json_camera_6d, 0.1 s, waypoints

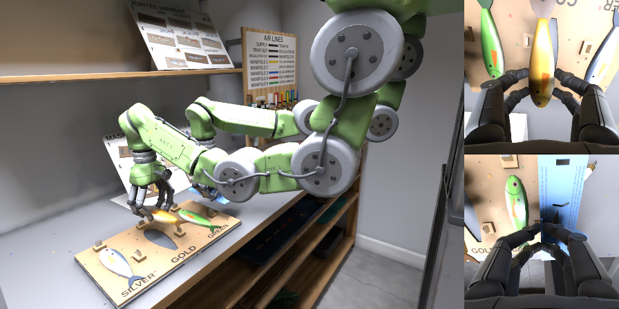R -70 124 802, 6 95 30, 67 -26 70, 0, tips 18 -6 146, 18 7 146, -18 4 145, -18 -5 145. L -220 158 722, 6 95 29, -59 27 -76, 36, tips 19 26 146, 18 -27 146, -18 -27 146, -18 26 146. Base. Camera 439, -6 -95 -29
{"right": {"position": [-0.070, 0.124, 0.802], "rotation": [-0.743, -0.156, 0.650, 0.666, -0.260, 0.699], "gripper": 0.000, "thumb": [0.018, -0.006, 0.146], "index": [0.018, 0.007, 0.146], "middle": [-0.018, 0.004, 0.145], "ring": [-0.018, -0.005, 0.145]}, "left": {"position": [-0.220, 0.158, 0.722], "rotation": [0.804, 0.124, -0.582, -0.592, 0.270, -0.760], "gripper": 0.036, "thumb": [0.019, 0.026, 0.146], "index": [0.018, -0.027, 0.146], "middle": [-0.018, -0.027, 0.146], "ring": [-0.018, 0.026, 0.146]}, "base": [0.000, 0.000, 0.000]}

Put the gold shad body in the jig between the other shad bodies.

{"right": {"position": [-0.070, 0.124, 0.801], "rotation": [-0.737, -0.154, 0.658, 0.672, -0.258, 0.694], "gripper": 0.000, "thumb": [0.018, 0.015, 0.134], "index": [0.018, -0.023, 0.127], "middle": [-0.018, -0.024, 0.127], "ring": [-0.018, 0.023, 0.127]}, "left": {"position": [-0.217, 0.172, 0.707], "rotation": [0.755, 0.145, -0.640, -0.653, 0.261, -0.711], "gripper": 0.022, "thumb": [0.019, 0.004, 0.138], "index": [0.018, 0.005, 0.133], "middle": [-0.018, 0.005, 0.133], "ring": [-0.018, -0.004, 0.133]}, "base": [0.000, 0.000, 0.000]}
